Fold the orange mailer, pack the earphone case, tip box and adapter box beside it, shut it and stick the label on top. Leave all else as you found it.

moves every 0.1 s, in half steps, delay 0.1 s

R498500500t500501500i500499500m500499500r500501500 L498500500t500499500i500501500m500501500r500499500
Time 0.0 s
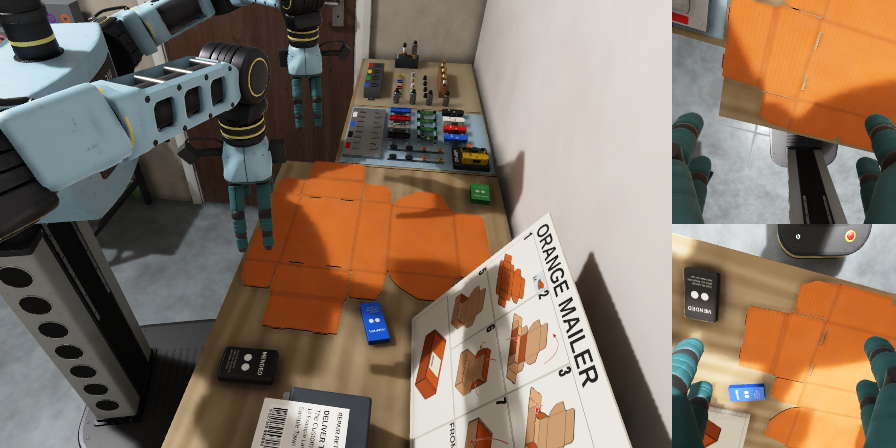C541 R468604382500600500488500599112t519434631i519566631m481566631r481434631e433541315 L483602465500600500512500401112t519566631i519434631m481434631r481566631e434558522

R500506502t500505500i500495500m500495500r500505500 L493504503t500495500i500505500m500505500r500495500
R502516502 L486512507
R504520503t500504500i500496500m500496500r500504500 L484514511t500495500i500505500m500505500r500495500
Rt500504500i500496500m500496500r500504500 Lt500495500i500505500m500505500r500495500
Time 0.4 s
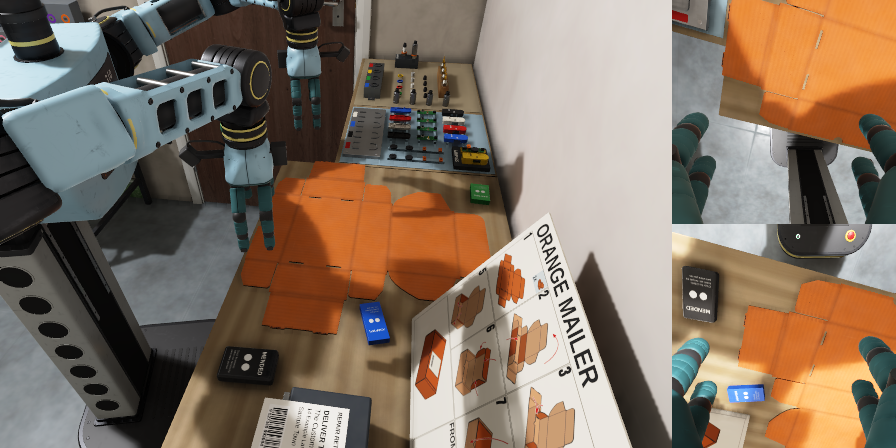C541 R469606382500600500488500599105t519439631i519561631m481561631r481439631e433542315 L482603466500600500512500401106t519561631i519439631m481439631r481561631e433558524

Rt500504500i500496500m500496500r500504500 Lt500495500i500505500m500505500r500495500
Rt500504500i500496500m500496500r500504500 Lt500495500i500504500m500504500r500496500
Rt500504500i500496500m500496500r500504500 Lt500496500i500504500m500504500r500496500
Rt500504500i500496500m500496500r500504500 Lt500496500i500504500m500504500r500496500
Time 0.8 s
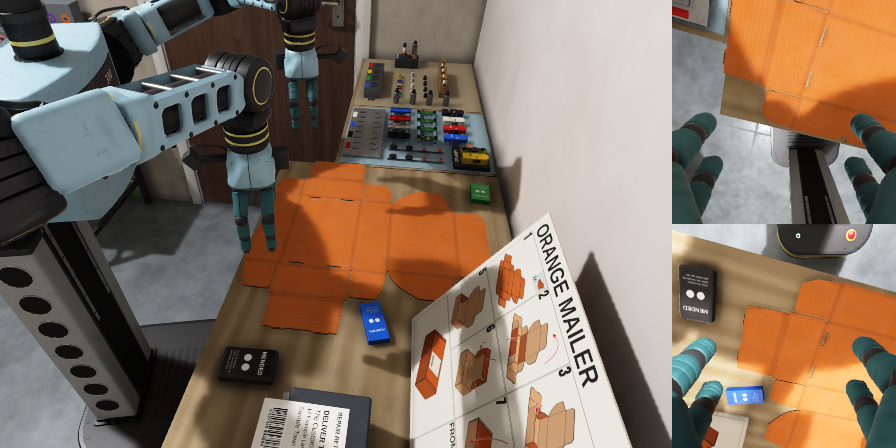C541 R469607382500600500488500599095t519444631i519556632m481556632r481444632e434542315 L482604466500600500512500401094t519555631i519444631m481444631r481556631e432559524

Rt500504500i500496500m500496500r500504500 Lt500496500i500504500m500504500r500496500
Rt500504500i500496500m500496500r500504500 Lt500496500i500504500m500504500r500496500
R496498501t500504500i500496500m500496500r500504500 Lt500496500i500504500m500504500r500496500
Rt500504500i500496500m500496500r500504500 L496498501t500495500i500504500m500504500r500496500
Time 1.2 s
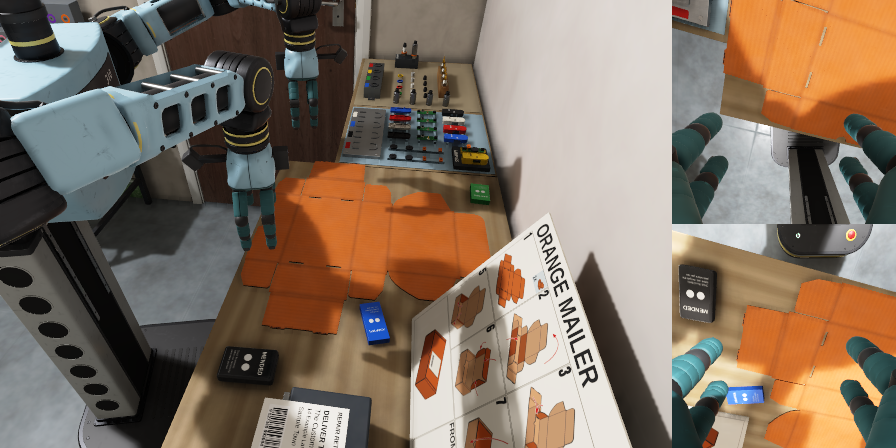C541 R469607382500600500488500599086t519449631i519552632m481552632r481448632e434542315 L482604467500600500512500401085t519550631i519449631m481449631r481551631e432559524

Rt500504500i500496500m500496500r500504500 Lt500495500i500504500m500504500r500496500
Rt500504500i500496500m500496500r500504500 Lt500495500i500504500m500504500r500496500
Rt500504500i500496500m500496500r500504500 Lt500495500i500504500m500504500r500496500
Rt500504500i500496500m500496500r500504500 Lt500495500i500504500m500504500r500496500
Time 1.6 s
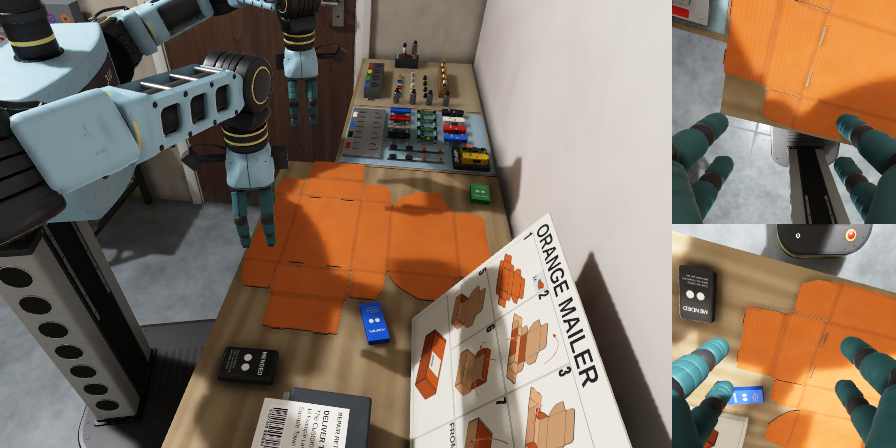C541 R469607382500600500488500599077t519454631i519547631m481547631r481453631e434542315 L481604467500600500512500401075t519544631i519453631m481453631r481547631e432558525

Rt500504500i500496500m500496500r500504500 Lt500495500i500504500m500504500r500495500
Rt500504500i500496500m500496500r500504500 Lt500495500i500504500m500504500
Rt500504500i500496500m500496500r500504500 Lt500495500i500505500m500505500r500495500 B500502497
Rt500504500i500496500m500496500r500504500 Lt500495500r500495500 B500510485
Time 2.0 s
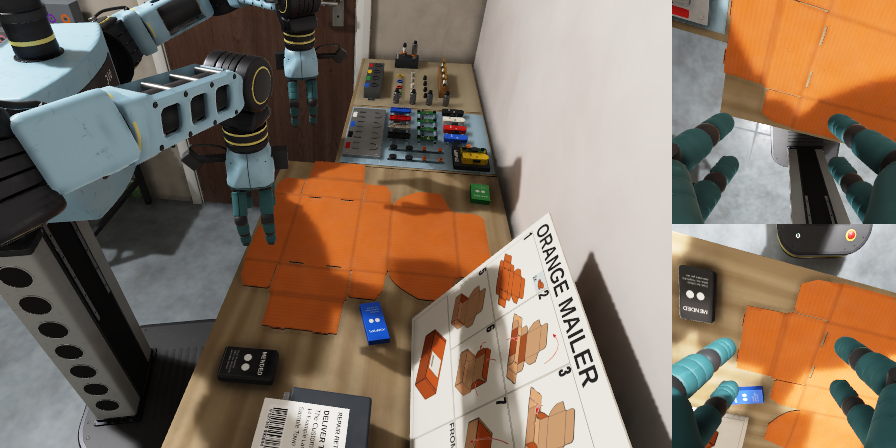C541 R469607382500600500489500599068t519459631i519543631m481543631r481457631e433542315 L481604466500600500511500401064t519538631i519457631m481457631r481542631e432558525

R498498502t500505500i500496500m500496500r500504500 Lt500495500i500505500m500505500r500495500 B499522467
Rt500505500i500496500m500496500r500504500 Lt500495500i500505500m500505500r500495500 B499534449
Rt500505500i500496500m500496500r500504500 Lt500495500i500505500m500505500r500495500 B499541439
Rt500505500i500496500m500496500r500504500 Lt500495500i500505500m500505500r500495500 B500542438
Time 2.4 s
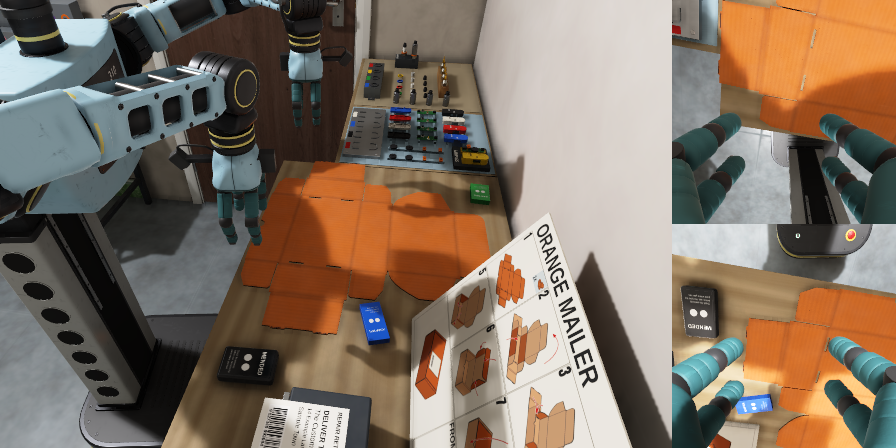C541 R462607382500600500501500600058t519465631i519539631m481539631r481461631e419542320 L485603464500600500499500400053t519532631i519463631m481463631r481537631e444559528

Rt500505500i500495500m500495500r500505500 Lt500495500i500505500m500505500r500495500 B500537445
Rt500505500i500495500m500495500r500505500 Lt500495500i500505500m500505500r500495500 B500528459
Rt500505500i500495500m500495500r500505500 Lt500495500i500505500m500505500r500495500 B500515478
Rt500505500i500495500m500495500r500505500 Lt500495500i500505500m500505500r500495500
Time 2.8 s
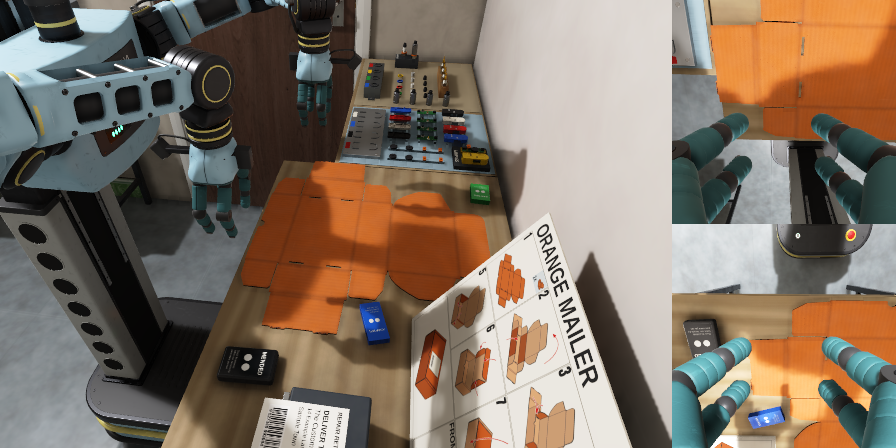C541 R456607385500600500514500599047t519471631i519534631m481534631r481466631e405542327 L489604463500600500487500401041t519526631i519468631m481468631r481531631e456559530

Rt500506500i500495500m500495500r500505500 Lt500494500i500505500m500505500r500495500
Rt500506500i500494500m500494500r500506500 Lt500495500i500505500m500505500r500495500
Rt500506500i500494500m500494500r500506500 Lt500494500i500506500m500506500r500494500
Rt500506500i500494500m500494500r500506500 Lt500494500i500506500m500506500r500494500
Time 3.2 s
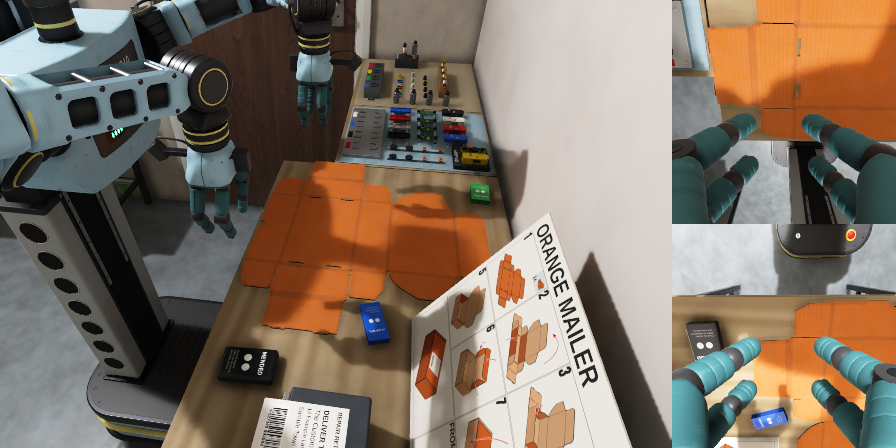C541 R456607383500600500513500599034t519478631i519528632m481528632r481472632e405542327 L489603462500600500487500401029t519519631i519474631m481474631r481526631e455558530

Rt500506500i500494500m500494500r500506500 Lt500494500i500506500m500506500r500494500
Rt500506500i500494500m500494500r500506500 Lt500494500i500506500m500506500r500494500
Rt500506500i500494500m500494500r500506500 Lt500494500i500506500m500506500r500494500
Rt500506500i500494500m500494500r500506500 Lt500494500i500506500m500506500r500494500
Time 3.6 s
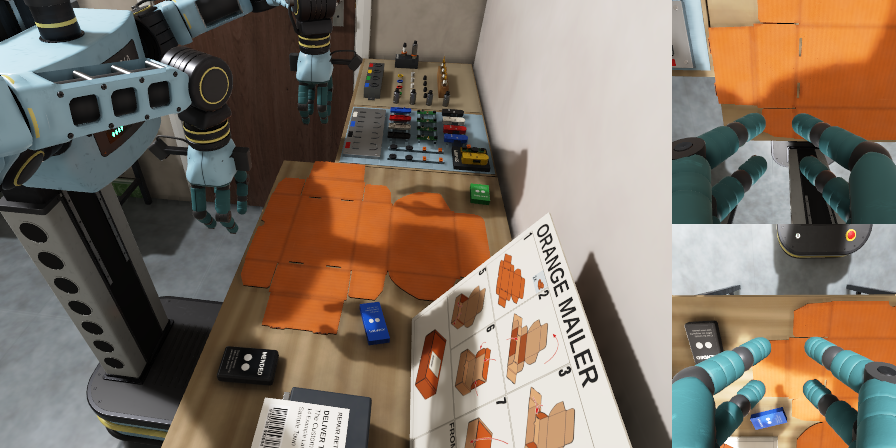C541 R456607384500600500513500599020t519485631i519521632m481521632r481479632e405542327 L489604462500600500487500401015t519511631i519481631m481481631r481519631e455558530

Rt500506500i500494500m500494500r500506500 Lt500494500i500506500m500506500r500494500
Rt500506500i500494500m500494500r500506500 Lt500494500i500506500m500506500r500494500
Rt500506500i500494500m500494500r500506500 Lt500496500i500506500m500506500r500494500
Rt500505500i500494500m500494500r500506500 Li500506500m500506500r500494500
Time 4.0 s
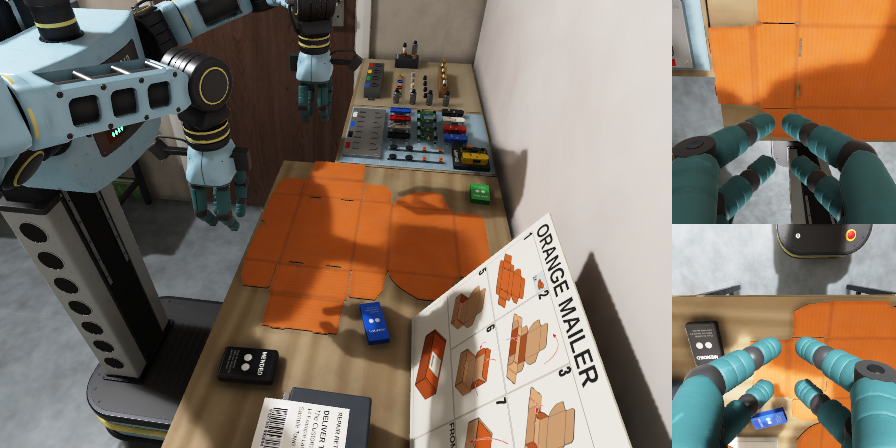C541 R456607384500600500513500599006t519492632i519514632m481514632r481486632e405542327 L489604462500600500487500401001t519505631i519487631m481487631r481512631e455558530

Ri500494500m500494500r500506500 Li500506500m500506500r500494500
R497500505504498501500i500494500m500494500r500506500 Li500506500m500506500r500494500
R492504521511494504500i500494500m500494500r500506500 Lt500498498i500504498m500504498r500496498
R483506544527486507500t500504498i500494497m500494497r500506497 Lt500494497i500509496m500508496r500492496
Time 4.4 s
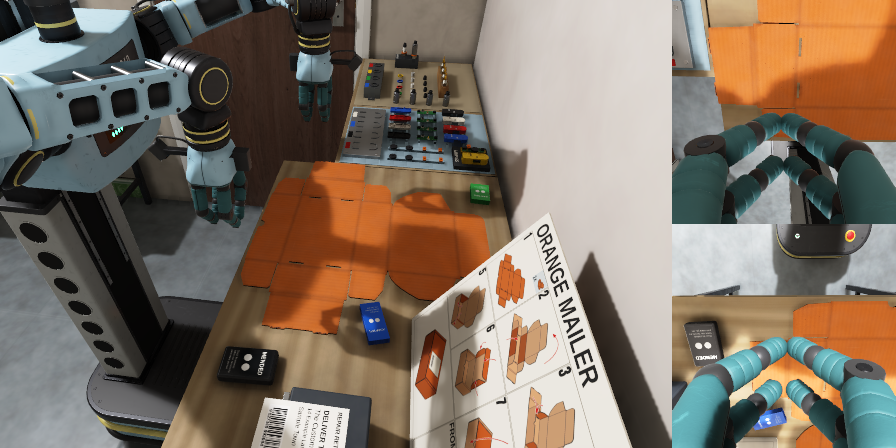C541 R455607385499600502512498599000t519495632i519509632m481508632r481492632e405542327 L489604462500600500487500401000t519505632i519491632m481493632r481507632e455558530

R475506573546476513500t500512493i500482490m500483490r500517490e508524489 Lt500496498i500506497m500504498r500496498
R470500598567470513500t500508496i500488494m500489494r500511494e507536485 Lm500504498r500496498
R469484622587466511500t500503499i500495498m500496499r500504499e506544481
R475462636605470507500t500502499m500497499r500503499e503558474
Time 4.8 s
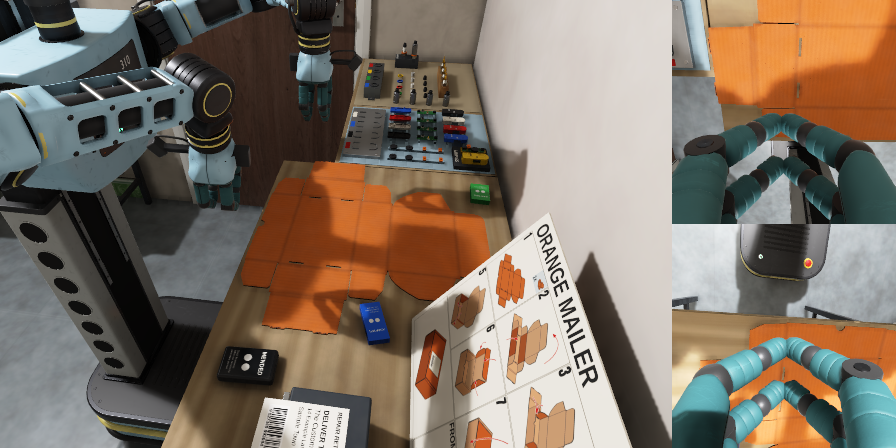C541 R451607400489594532499467594000t519496631i519507631m481506630r481494630e406547325 L489604462500600500487500401000t519504631i519492631m481493631r481506631e455559530

R493430637621480498500i500496498e500568471
R520402622631496487500e494576470
R561380592633520476500m500497498r500503498e484582468 Lt500498498
R606376544625548468500e475582471 Li500505497
